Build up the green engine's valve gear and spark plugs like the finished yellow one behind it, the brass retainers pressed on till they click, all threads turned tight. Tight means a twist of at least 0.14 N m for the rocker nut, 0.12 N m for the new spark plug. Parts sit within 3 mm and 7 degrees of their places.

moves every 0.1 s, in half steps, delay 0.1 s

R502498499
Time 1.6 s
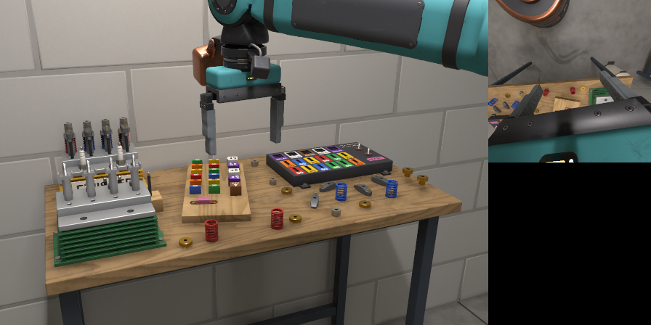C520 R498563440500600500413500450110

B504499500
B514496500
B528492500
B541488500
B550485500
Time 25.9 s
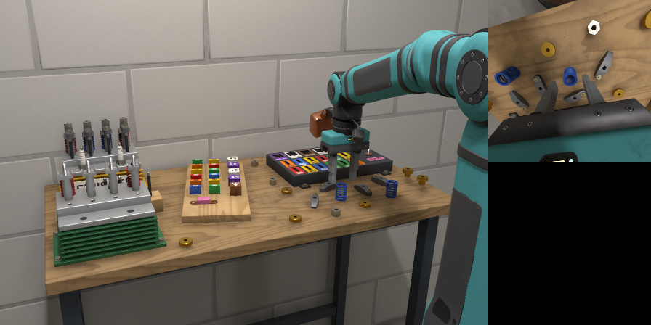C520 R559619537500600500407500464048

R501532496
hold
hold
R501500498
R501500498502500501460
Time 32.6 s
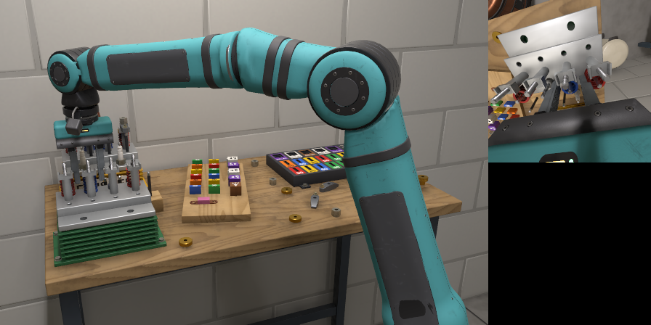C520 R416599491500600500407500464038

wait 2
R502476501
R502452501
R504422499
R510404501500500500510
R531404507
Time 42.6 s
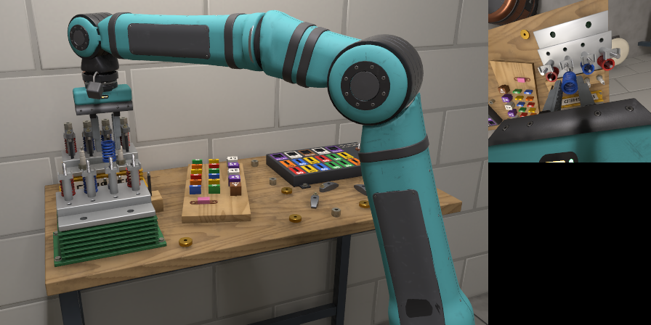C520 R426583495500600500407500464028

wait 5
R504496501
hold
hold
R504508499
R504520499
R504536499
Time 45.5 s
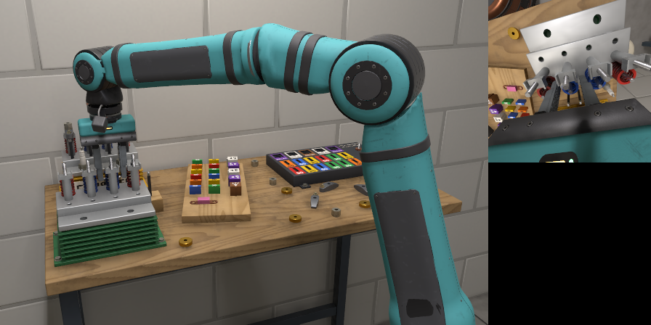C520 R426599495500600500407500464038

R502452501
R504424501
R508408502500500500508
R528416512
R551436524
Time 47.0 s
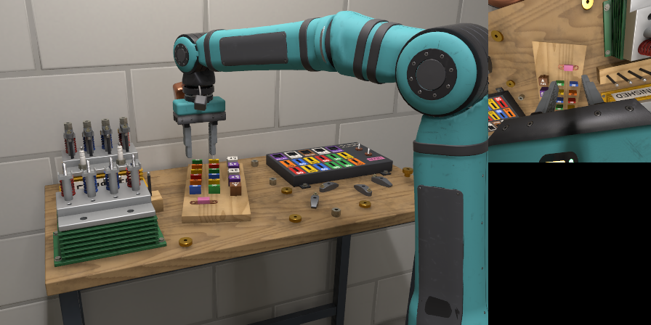C520 R475596520500600499407499464046

R656552580
R656554580
R656554580
R654554577
R643556572
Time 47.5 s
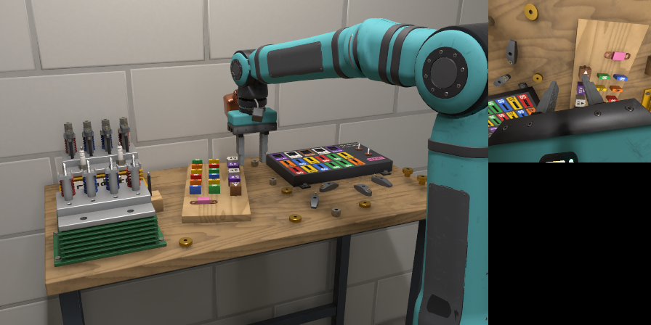C520 R508607537500600499407499464046

R623558562
R589558545
R557552527
R530538513
hold
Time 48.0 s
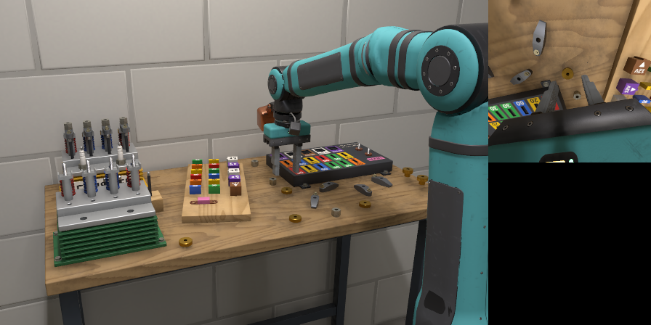C520 R525617546500600499407500464046

R504506501502500501500
hold
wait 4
R499500498
hold
hold
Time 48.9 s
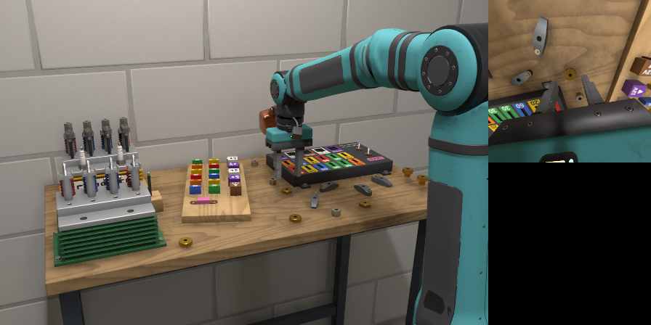C520 R526619546500600500407500464046

hold
hold
R501520498
R501542498
R500558500
R500558500
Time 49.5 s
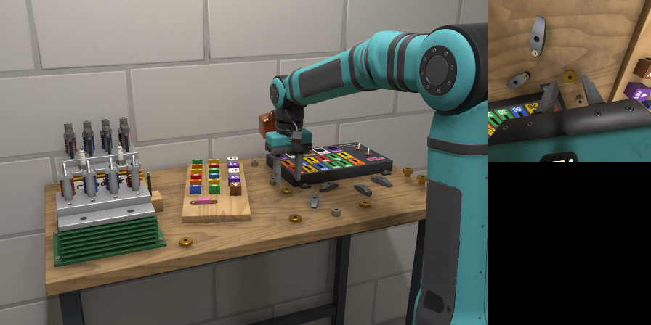C520 R525625546500600500407500464046

R501540498
R501522498
hold
hold
hold
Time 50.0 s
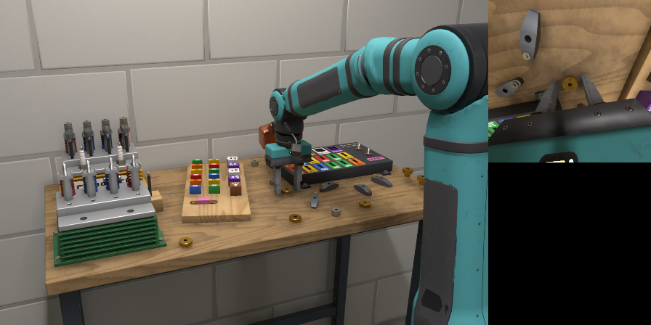C520 R525630546500600500407500464046

R501498498500500500460
R501498498500500500460
R501498498500500500467
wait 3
R499476498
R495454494
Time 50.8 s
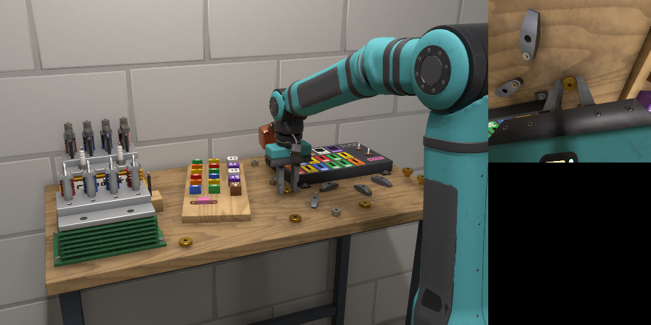C520 R525630546500600500407500464028

R474424484
R445408469
R409406454
R380410439
R360422429
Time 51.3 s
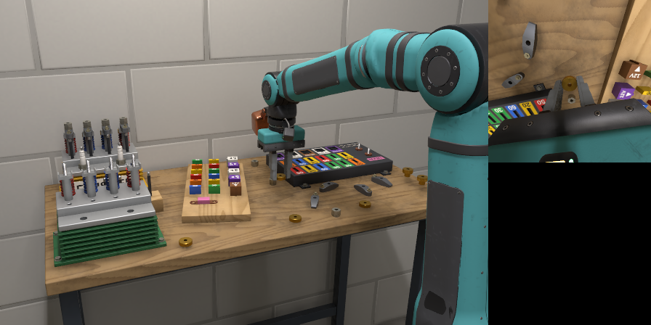C520 R519617543500600500407500464028

R352432422
R346440421
R345444418
R343446418
R343448418
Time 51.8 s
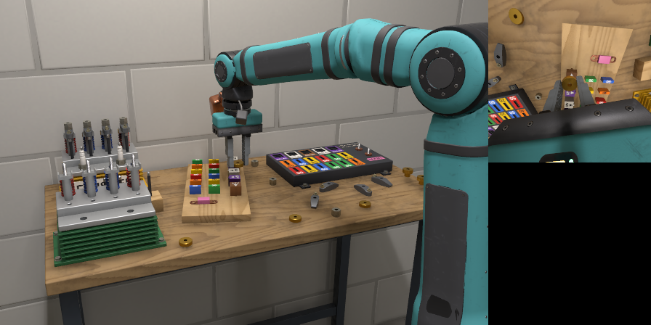C520 R488603528500600500407500464028

R342448420
R342448420
R344448420
R343448418
R345448418
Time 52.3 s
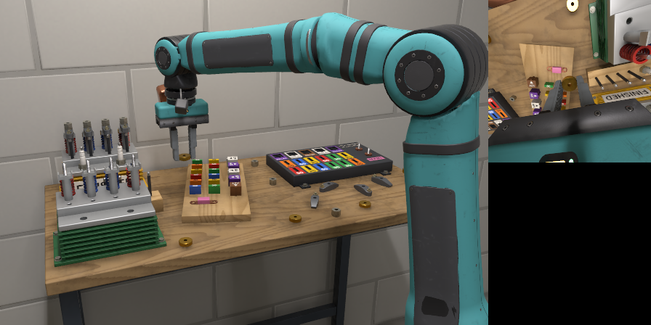C520 R460594514500600500407500464028

R342448420
R344448420
R344450420
R348458421
R356472424
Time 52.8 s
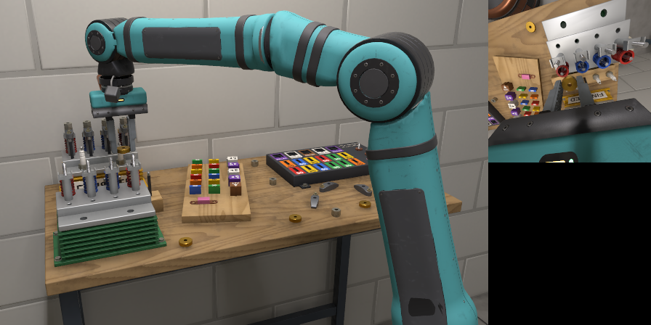C520 R429584499500600500407500464028

R377496436
R405518449
R441536468
R470544483
R490536493500500500500
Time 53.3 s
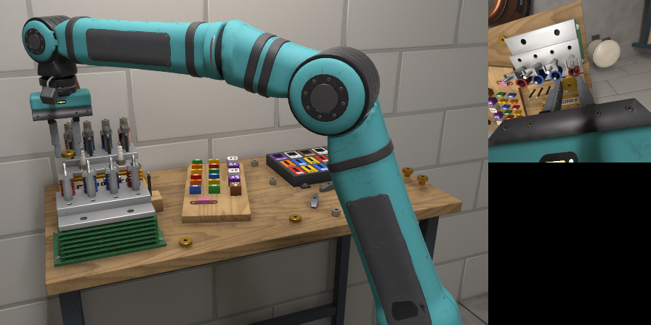C520 R406584487500600500407500464028

hold
hold
hold
hold
hold
hold
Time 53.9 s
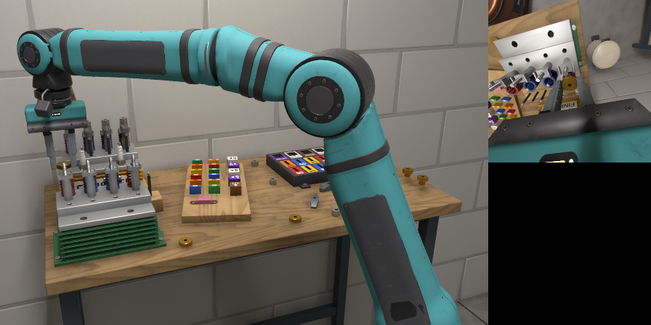C520 R405589487500600500407500464028

R504496501
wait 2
R504506499
R504518499
R504526499
R504528499
R504522499
hold
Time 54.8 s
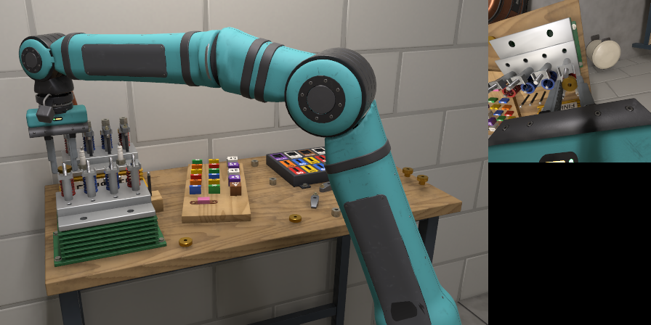C520 R405592487500600500407500464028

hold
hold
hold
R504498499500500500510
R504498499500500500509
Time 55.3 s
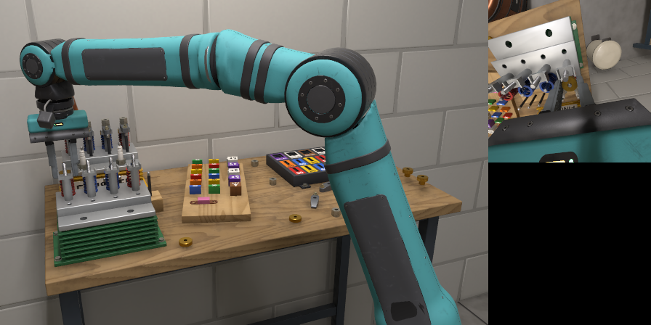C520 R405594487500600500407500464036

hold
hold
R502494499
R502486499
R502476499
R502478499
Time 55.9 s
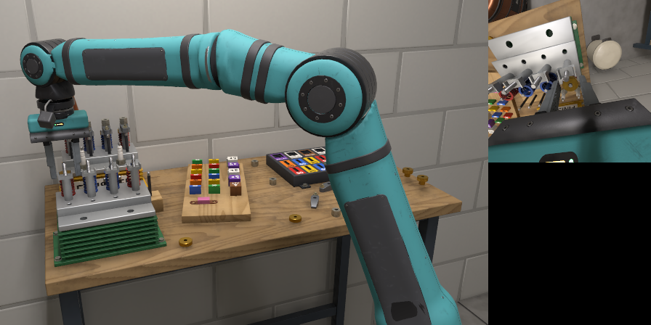C520 R405594487500600500407500464037

hold
hold
R502494501
R502496501500500500477
hold
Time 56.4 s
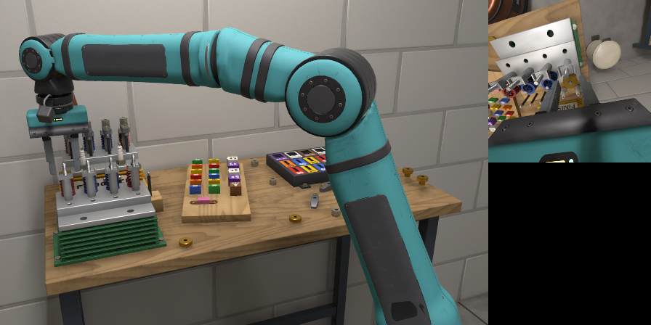C520 R405592486500600500407500464037

R502496499
hold
hold
R504500499
R502504499
R502510499
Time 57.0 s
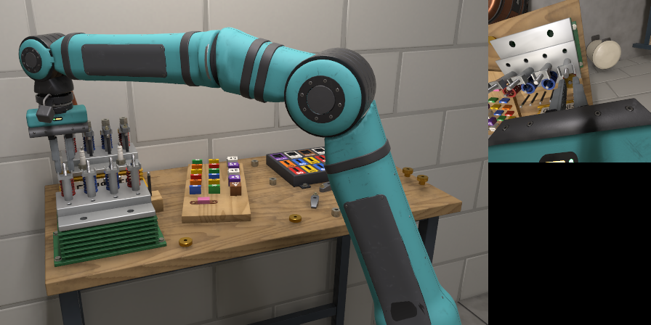C520 R405592487500600500407500464014

R502512501
R502512501
R502518501
R502522501
R502526501
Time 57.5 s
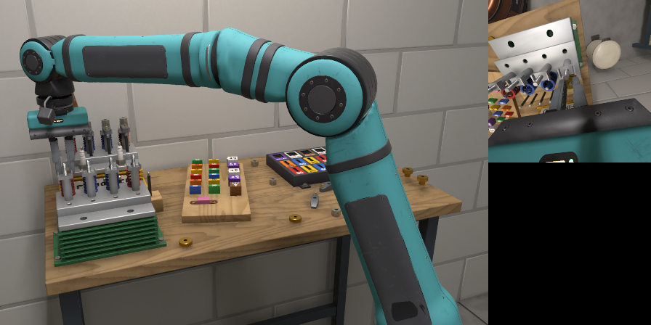C520 R405593486500600500407500464013

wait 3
R502504501
R502480499500500500533
R508446500500502500500
R518412497500508500500
R550402492500526500500
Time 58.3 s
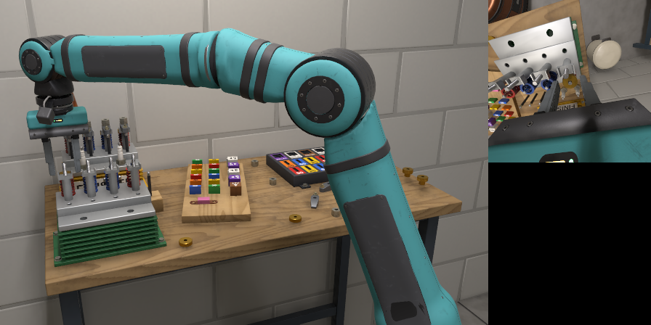C520 R405591487500600500407500464046

R581418489500546500500
R617450487500568500500
R643476482500584500500
R660500481500594500500
R667518479500598500500
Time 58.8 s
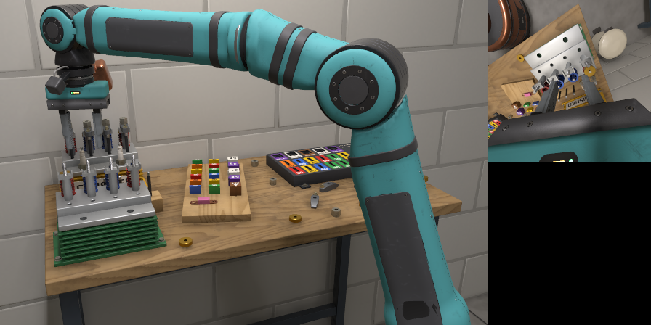C520 R420578485500600500400500495046

R667534479501600498500
R665546480501598498500
R656564480501594498500
R643582482501586498500
R613602486501566498500
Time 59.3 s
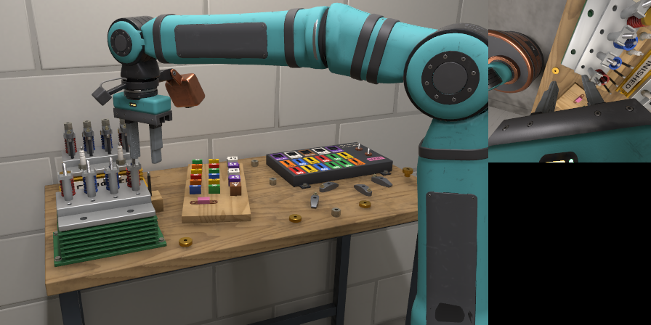C520 R454586481499600500422500562046

R578618490501546498500
R545630495
R524632497
R511614497500504500500
R505588497
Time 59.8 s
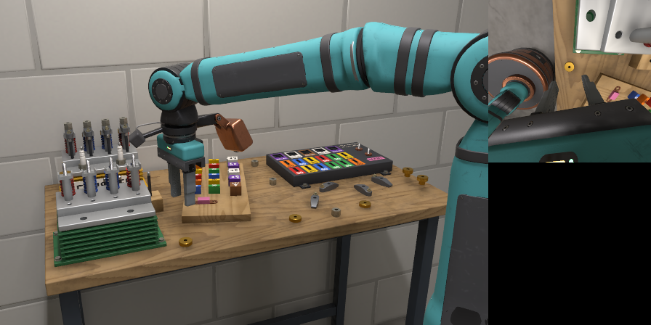C520 R466607479500600500440500580046

R503554497
R502526499
hold
hold
hold
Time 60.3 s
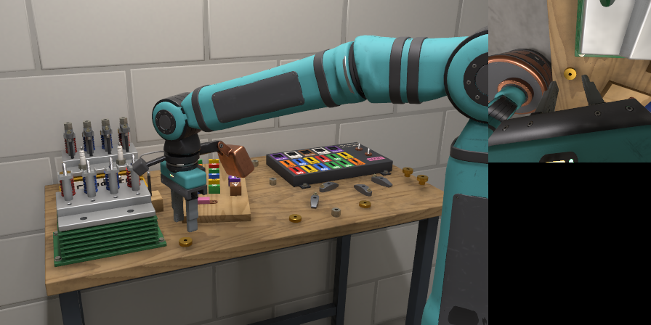C520 R467619479500600500440500580046

R500520500
R500542500
R500558500
R502558499
R502540499
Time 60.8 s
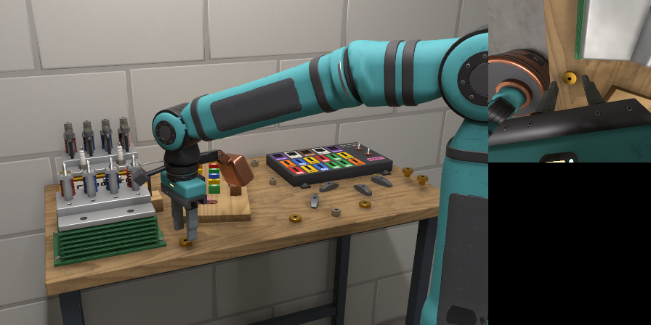C520 R467627479500600500440500580046

R502522499
R502508499
hold
hold
R502498499500500500460
R502498499500500500460
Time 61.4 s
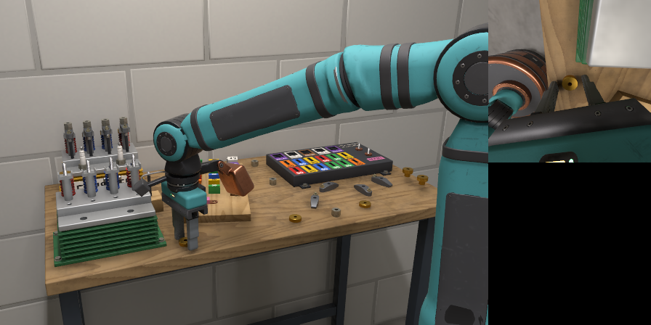C520 R467630479500600500440500580046

R502498499500500500460
R502498501500500500472
hold
hold
hold
hold
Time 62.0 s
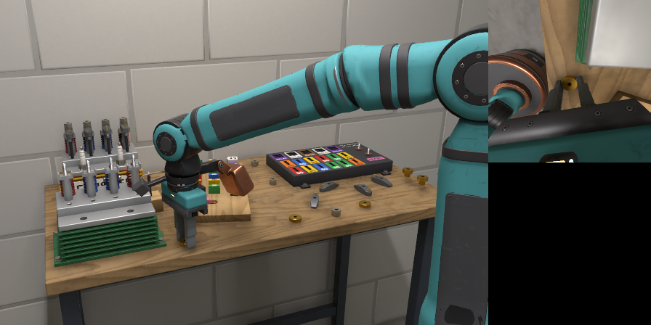C520 R467630479500600500440500580027

R502476499
R502452499
R502412499
R501380498
R494356500500494500500
R482348503500486500500
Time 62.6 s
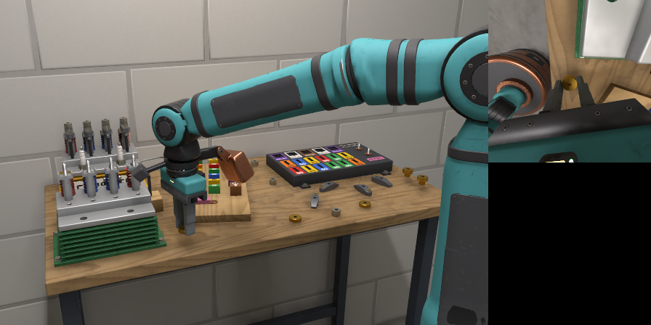C520 R467617479500600500440500580027

R455354510500466500500
R426364518500444500500
R397382523500424500500
R379398528500410500500
R368414529499402502500
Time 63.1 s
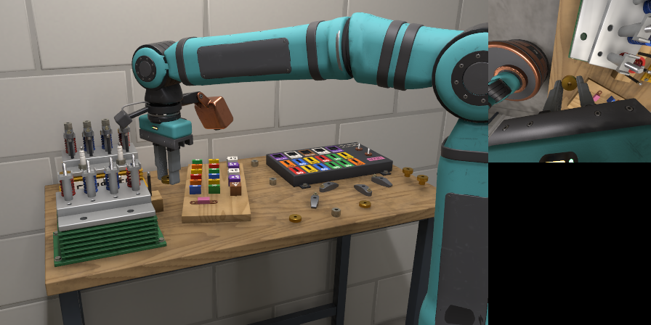C520 R457592481500600500422500563027

R361426532499398502500
R359438531499396502500
R361452532499398502500
R374472529499408502500
R394496525499422502500
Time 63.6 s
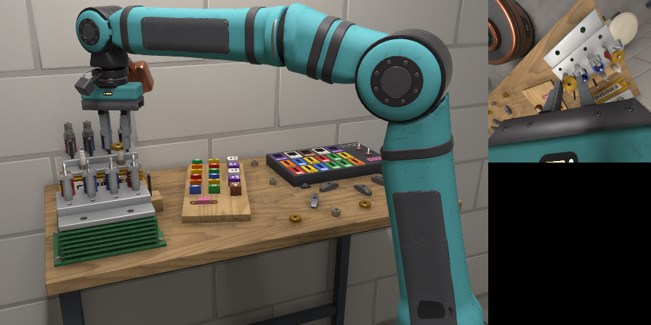C520 R431578487500600500400500501027

R426528518499444502500
R455554510499466502500
R478562504499482502500
R491560502
R498540499
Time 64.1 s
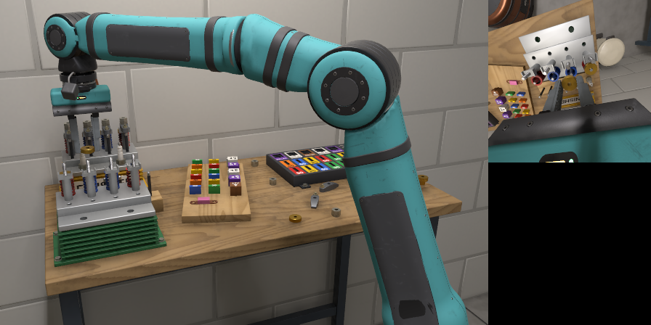C520 R416583491500600500406500465027

hold
hold
R504500499
hold
hold
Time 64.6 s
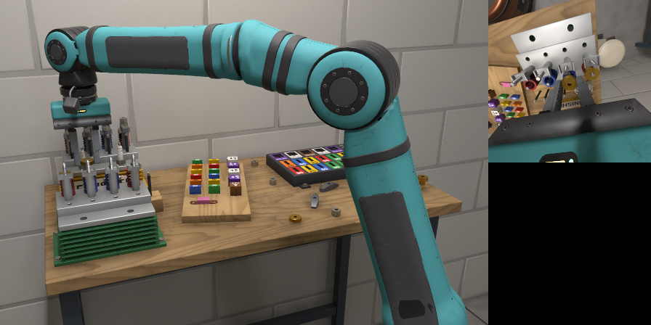C520 R415589491500600500407500463027

R502508501
R502520501
R502528501
R502528499
R504520499
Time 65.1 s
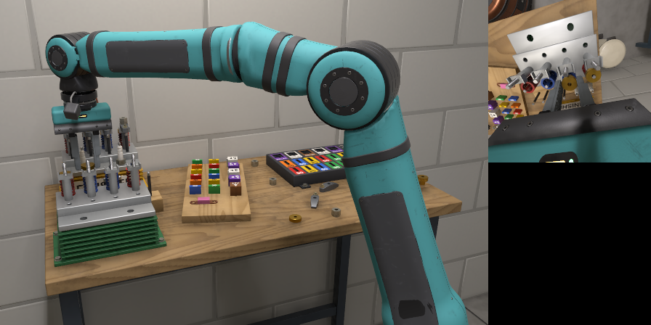C520 R415592491499600500407499463027

hold
hold
hold
hold
R502496499501500498510
R502496499501500498509
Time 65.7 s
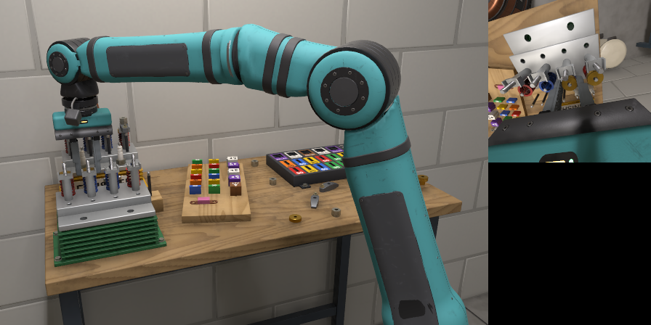C520 R415594491499600500407499463027

hold
hold
R502492499
R504482499
R505478497
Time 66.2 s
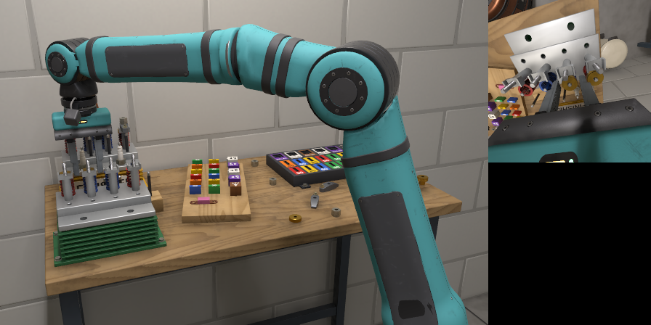C520 R415594491500600500407500463036

R505480497
hold
R502494499
hold
R502498501500500500477
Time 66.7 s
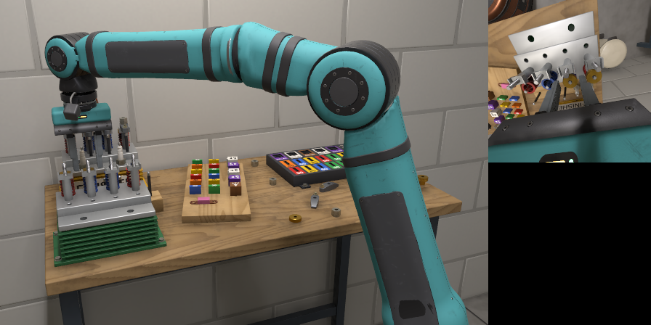C520 R416592491500600500407500463036

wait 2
R502496499
R502498499
R502502499
R502506499
R502510499
